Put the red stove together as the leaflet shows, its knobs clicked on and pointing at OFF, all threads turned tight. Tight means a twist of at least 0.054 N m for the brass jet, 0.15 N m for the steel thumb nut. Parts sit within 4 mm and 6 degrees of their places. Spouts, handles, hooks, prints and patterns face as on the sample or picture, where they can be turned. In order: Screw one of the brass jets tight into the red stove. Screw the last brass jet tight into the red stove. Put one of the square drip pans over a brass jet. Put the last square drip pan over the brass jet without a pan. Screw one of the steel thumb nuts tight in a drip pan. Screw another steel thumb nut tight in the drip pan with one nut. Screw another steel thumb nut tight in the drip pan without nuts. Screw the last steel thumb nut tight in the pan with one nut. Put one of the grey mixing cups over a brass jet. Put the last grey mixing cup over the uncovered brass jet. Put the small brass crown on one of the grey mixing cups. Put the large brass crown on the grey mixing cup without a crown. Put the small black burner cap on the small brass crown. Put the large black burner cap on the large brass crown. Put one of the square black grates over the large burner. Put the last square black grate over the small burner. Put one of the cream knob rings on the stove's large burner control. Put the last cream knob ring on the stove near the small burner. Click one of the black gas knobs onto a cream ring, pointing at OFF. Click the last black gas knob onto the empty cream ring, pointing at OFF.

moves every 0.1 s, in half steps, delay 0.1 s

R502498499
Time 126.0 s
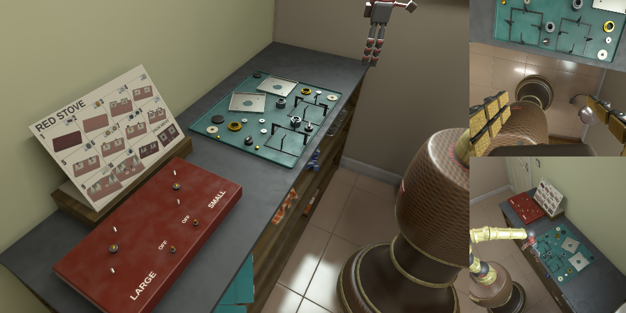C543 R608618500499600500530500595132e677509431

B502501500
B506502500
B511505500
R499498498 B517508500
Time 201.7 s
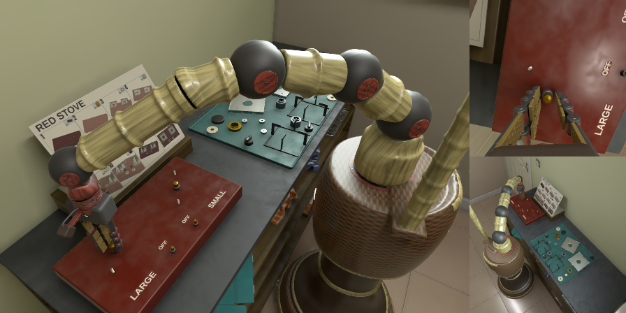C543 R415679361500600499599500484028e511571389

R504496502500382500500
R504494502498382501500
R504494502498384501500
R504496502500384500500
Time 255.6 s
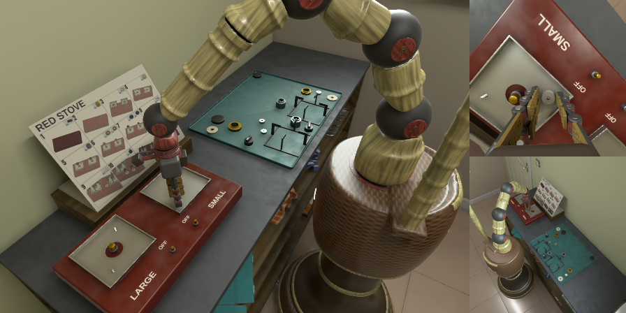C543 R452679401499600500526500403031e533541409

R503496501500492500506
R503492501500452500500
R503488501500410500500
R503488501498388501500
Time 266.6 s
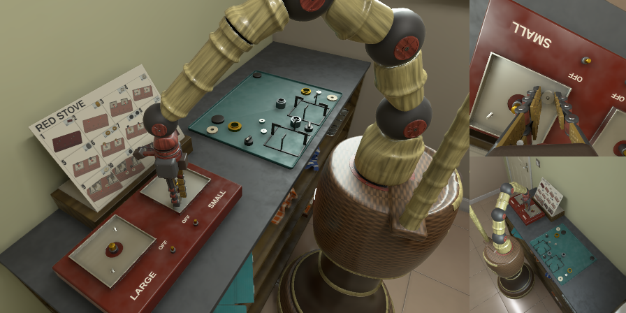C543 R453679400499600499493499400023e533541409

Re487498498
hold
hold
R504496502500508500500
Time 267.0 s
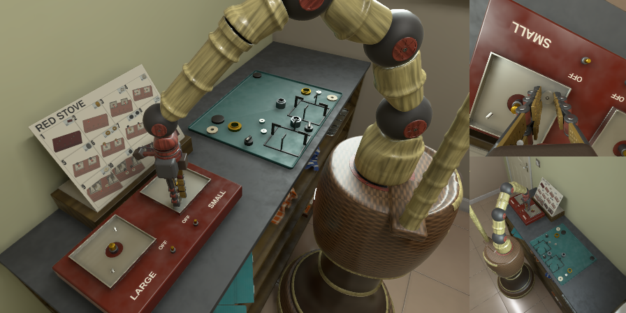C543 R453679400500600500493500400022e533541409

R504496502500546500500
R504496502500590500500
R504496502500612500500
R504496502500618500500
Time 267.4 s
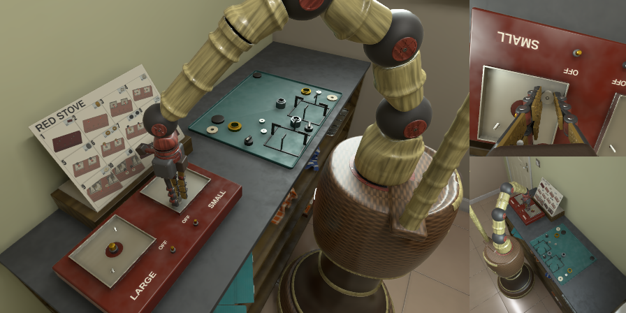C543 R452679400499600499462499408022e533541409

R504496502500618500500
R504496502500618500500
R504496502500618500500
R504496502500618500500
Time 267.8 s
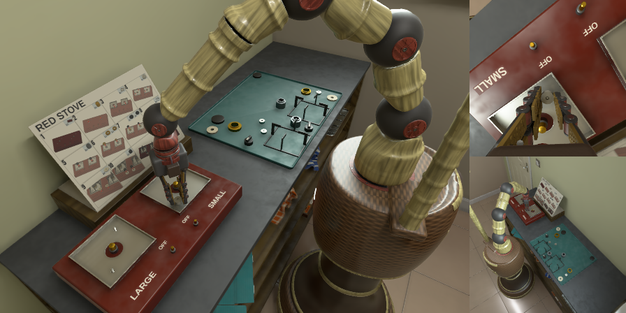C543 R452679401499600499405499468022e533541409

R504496502500616500500
R504496502500616500500
R504496502500618500500
R504496500500618500500
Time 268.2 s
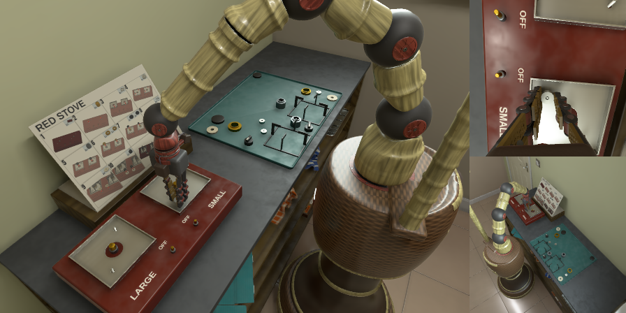C543 R452680401499600499413500550022e533541409

R504496500500616500500
R503496501500616500500
R503496501500616500500
R503496501500616500500
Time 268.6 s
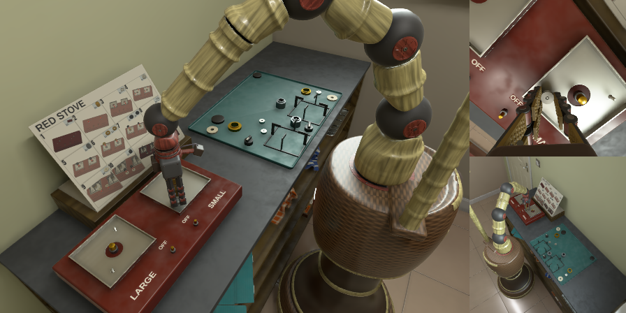C543 R452680401499600499481500598022e533541409

R503496501500616500500
R503496501500618500500
R503496501500618500500
R503496501500616500500
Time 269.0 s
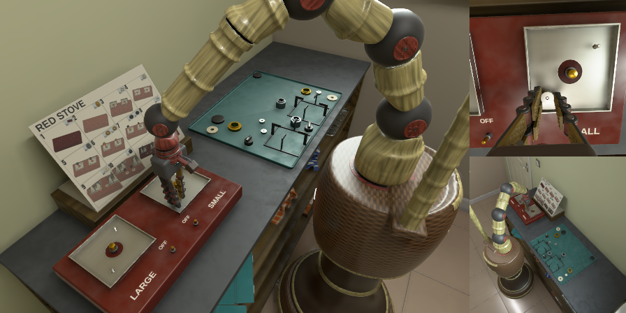C543 R453680401499600500561501579022e533541409

R503496501500616500500
R503496501500616500500
R501496502500616500500
R501496502500618500500
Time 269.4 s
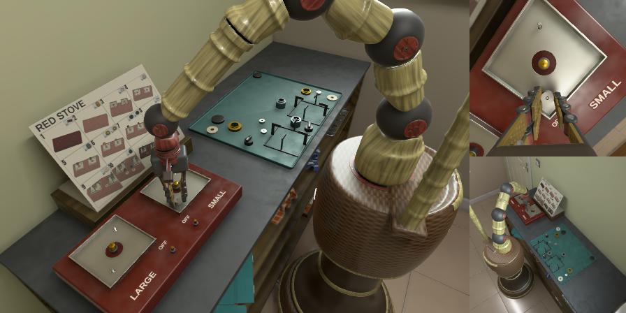C543 R453680401499600500600501507022e533541409

R501496502500618500500
R501496502500616500500
R501496502500616500500
R501496502500610500500
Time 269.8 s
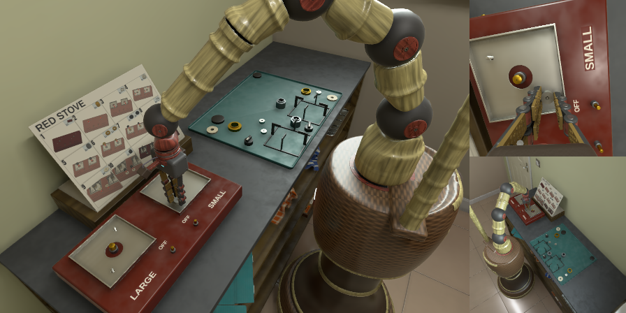C543 R453680401499600500571500429022e533541409

R501496502500570500500
R502496503500526500500
Re488498500
hold
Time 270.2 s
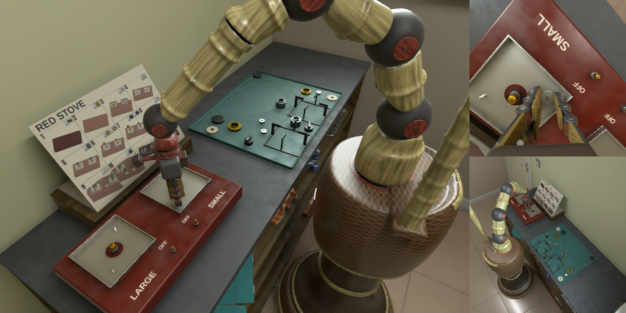C543 R453680400500600500526500403022e533541409

hold
R502496503500500500510
R502496503500500500509
hold
hold
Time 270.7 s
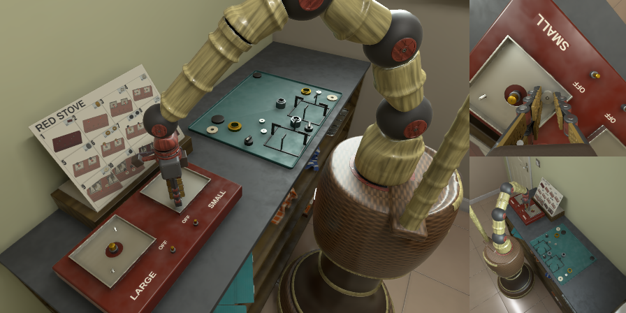C543 R453680400500600500525500403022e532541409

hold
R503496501
R504494500500492500506
R504490500500452500500
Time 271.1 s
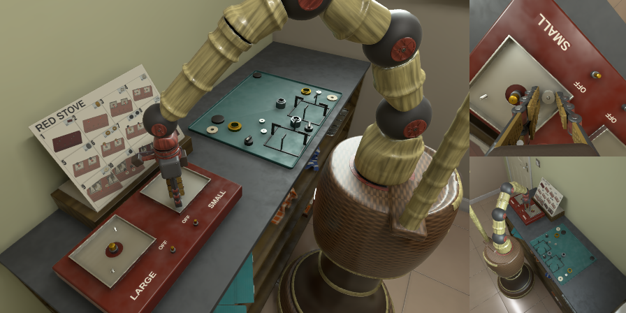C543 R452680401500600500526500403031e532541409

R503488501498408501500
R503490501498388501500
R503494501500384500500
R503496501500384500500
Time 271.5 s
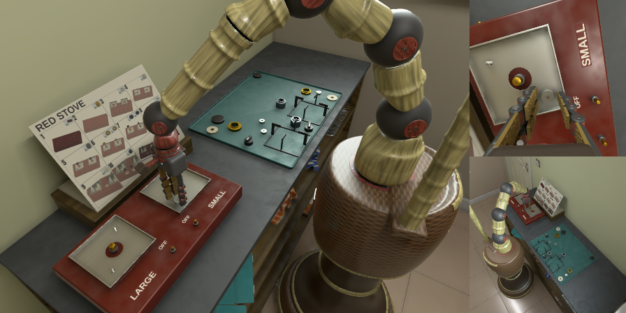C543 R453678401499600499579500438037e533540409

R501496502500384500500
R502496503500384500500
R504496502500384500500
R503496501500384500500
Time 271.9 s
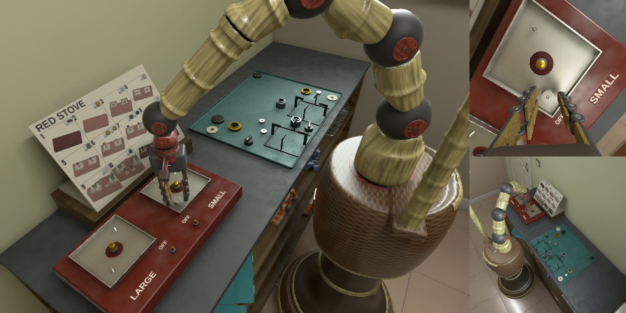C543 R453678401500600500598500518037e533540409

R503496501498382501500
R503496501500382500500
R504496502500384500500
R503496501500384500500
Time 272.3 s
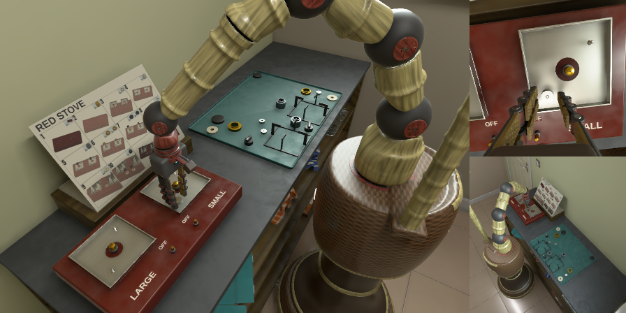C543 R453678401499600500551500586037e533540409

R501496502500384500500
R501496502500384500500
R503496501500384500500
R503498501500384500500
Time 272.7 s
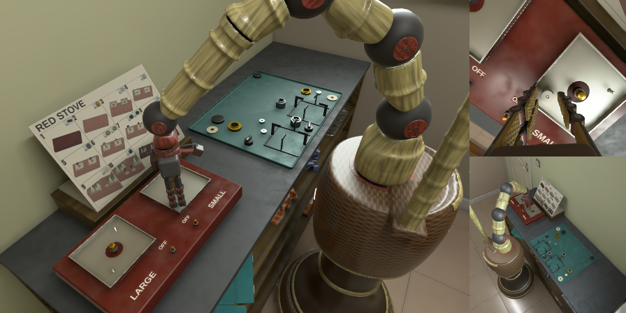C543 R452678401499600500469500595037e533540409

R503496501500384500500
R503496501500384500500
R503496501500382500500
R503498501500382500500
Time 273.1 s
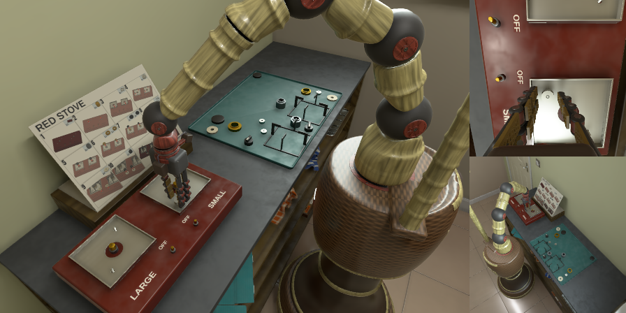C543 R453678401499600500408500540037e533540409

R503496501500384500500
R504496502498384501500
R504496502498384501494
R504496502500384500500
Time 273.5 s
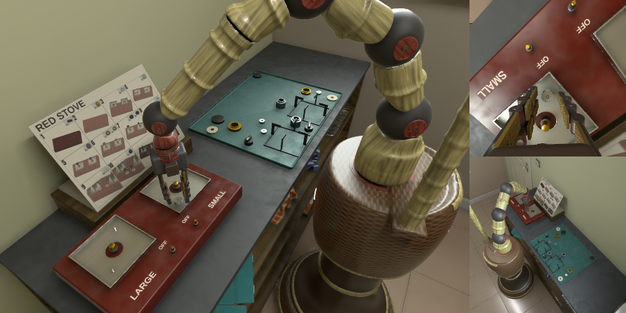C543 R453678401499600499410499457037e533540409

R503498501500384500500
R502502499500384500500
R503504501500392500500
R501502502500430500478
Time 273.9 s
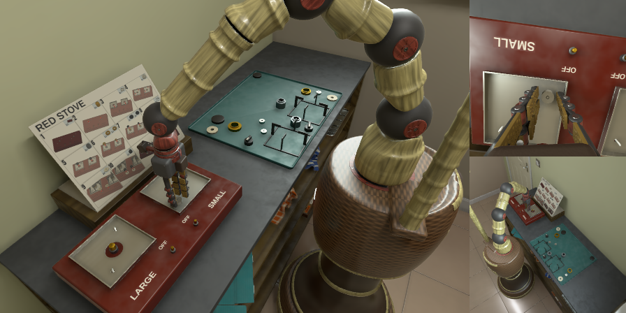C543 R453679400500600500472500404031e533541409

hold
R504496502498496501500
hold
hold
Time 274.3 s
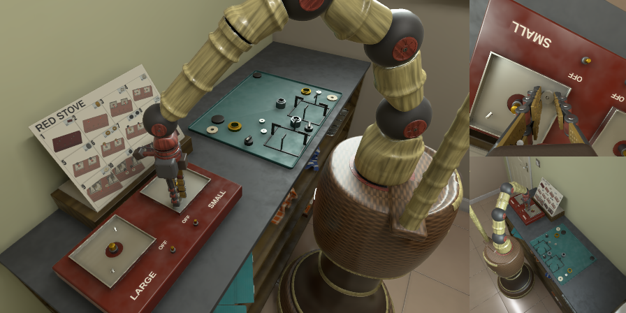C543 R452680400499600499493499400023e533541409

hold
hold
R504494502500508500500
R504494502500548500500
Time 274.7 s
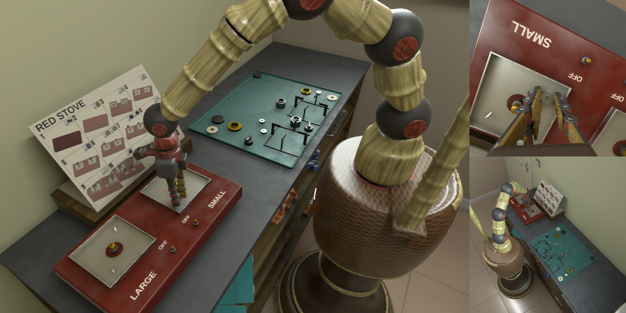C543 R452680401499600499493499400022e533541409

R504494502500592500500
R504494502500614500500
R504494502500618500500
R504494502500618500500
